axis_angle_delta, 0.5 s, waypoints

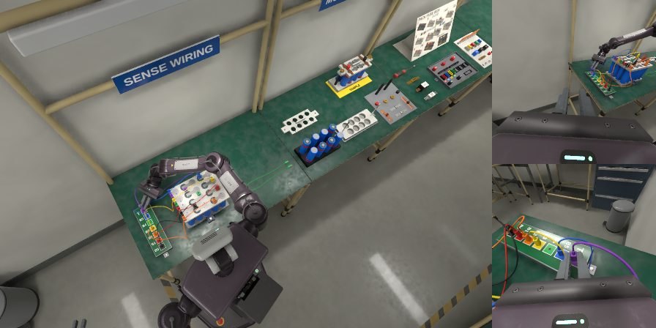R 585 -2 63, -15 81 -57, 98 18 0, 11. L 346 469 295, 67 -66 -34, -70 -71 0, 19. Base. Camera -23 82 1560, 21 -37 -91, -79 -62 7

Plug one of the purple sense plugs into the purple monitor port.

right position: -0.1 0.3 -2.3; rotation: 0.11 -0.69 -0.72 0.1; gripper: 0.0
left position: 0.0 0.0 0.0; rotation: 0.80 -0.60 0.03 0.1
base: 0.0 -0.1 0.0
